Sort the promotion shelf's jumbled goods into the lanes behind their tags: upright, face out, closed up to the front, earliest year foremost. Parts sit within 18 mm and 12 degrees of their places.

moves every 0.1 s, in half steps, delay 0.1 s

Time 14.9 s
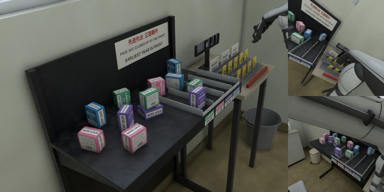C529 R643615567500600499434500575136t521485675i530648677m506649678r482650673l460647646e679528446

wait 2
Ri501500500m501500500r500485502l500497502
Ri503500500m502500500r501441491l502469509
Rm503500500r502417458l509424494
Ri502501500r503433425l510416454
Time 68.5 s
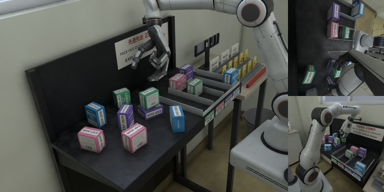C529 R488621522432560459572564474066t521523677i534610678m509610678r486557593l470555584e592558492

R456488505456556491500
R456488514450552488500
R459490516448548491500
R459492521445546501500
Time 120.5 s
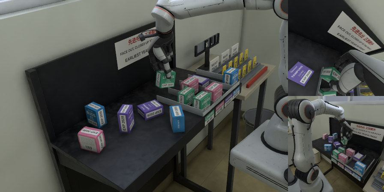C529 R516629531529595494451521585036t521537677i534595678m509595678r486558592l470556583e614548471

R521498512522448490500
R515498509514470496500
R508500503504490500500
R503500501
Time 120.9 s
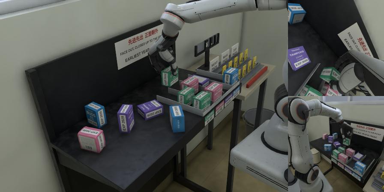C529 R520629535533593516428514568036t521537677i534595678m509595678r486558592l470556584e621547468

hold
hold
hold
hold
hold
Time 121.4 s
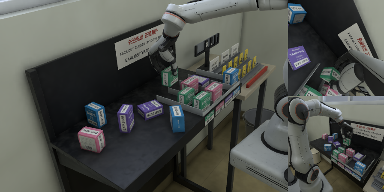C529 R520629535533593516428514568036t521537677i534595678m509595678r486558592l470556584e621547468

hold
hold
hold
R503530501501504502500
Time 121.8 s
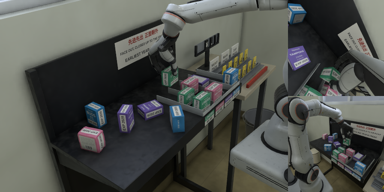C529 R520629535533593516428514568036t521537677i534595678m509595678r486558592l470556584e621547468

R503564501501508502500
R502584499501506502500
R502580499
R502560499
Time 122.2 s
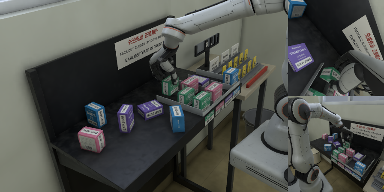C529 R520644535533593515431513571036t521537677i534595678m509595678r486558592l470556584e617548470

R502540499
R503518501
hold
hold
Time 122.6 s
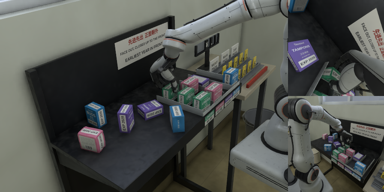C529 R520650535533593515431513571036t521537677i534595678m509595678r486558592l470556584e615548470

hold
Rm500499500
R502498499t500499499i500503500m500502500r500499500
Rt500493500i500509501m500508500r500499501l500500501
Rt500489500i500512501m500511500
Rt500490500i500509500m500509500
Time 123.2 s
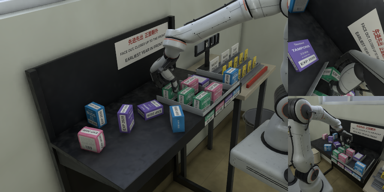C529 R520650535533593515431512571047t521533677i534601678m509601678r486557593l470556584e615548470

hold
hold
hold
R503496501497502499500
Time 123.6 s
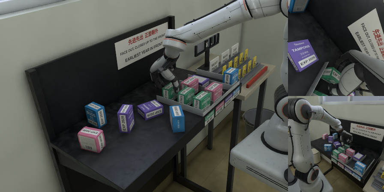C529 R520650535533593515431512571061t521525677i534607678m509608678r486557593l469556584e615548470

R502480504487504495500
R499464507475506489500
R494468511461508483500
R491484515452508478500
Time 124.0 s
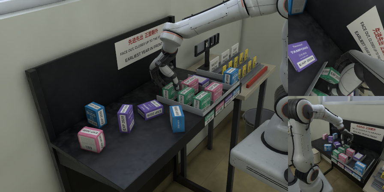C529 R520645535538592502434525571061t521525677i534607678m509608678r486557593l469556584e609549474

R491508513453506480500
R496522506459504483500
R512520492477502488500
R526506479
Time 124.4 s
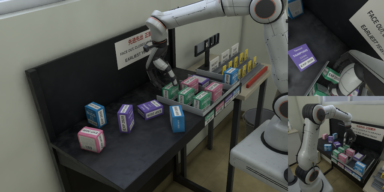C529 R519647535550582473443555561061t521525677i534608678m509608678r486557593l469556584e596554484

R533496472
R531496472
R532498474
R532498474
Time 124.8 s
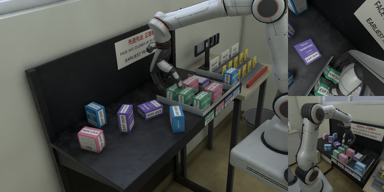C529 R525647529551582472443556560061t521525677i534608678m509608678r486557593l469556584e602551480

R532498474
R531498472
R532498474
R529498476
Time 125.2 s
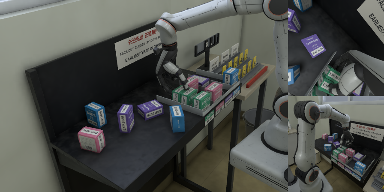C529 R531647524551582473443556560061t521525677i534608678m509608678r486557593l469556584e609549476

R518498485
hold
R503500501
hold
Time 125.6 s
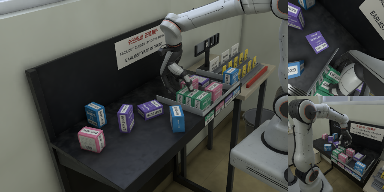C529 R534647521551582473443556560061t521525677i534608678m509608678r486557593l469556584e611549474

hold
R494488507t500498500i500502500m500502500
R487474510t500493500i500508500m500507500
R480444500501494502500t500493500m500507500
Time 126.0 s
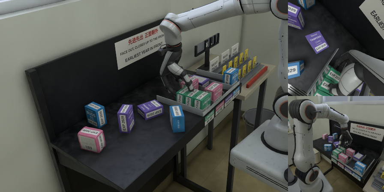C529 R533645522551581473443556560064t521524677i534609678m509609678r486557593l469556584e610549475

R475422483503486503500
R449424455506468504500
R422444430510452507500
R405466418510442508500
